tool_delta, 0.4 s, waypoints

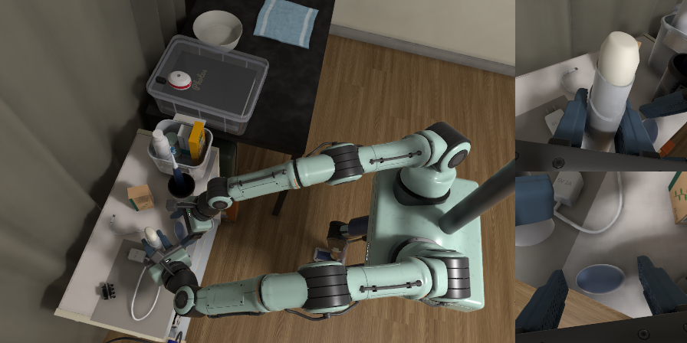R -139 1032 312, -52 84 -18, -33 0 95, 79. L -194 958 259, -54 43 72, 81 4 58, 32. Camera 1068, 7 89 44, 100 -8 0

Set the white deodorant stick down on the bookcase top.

R514500470 L500500500500500500490
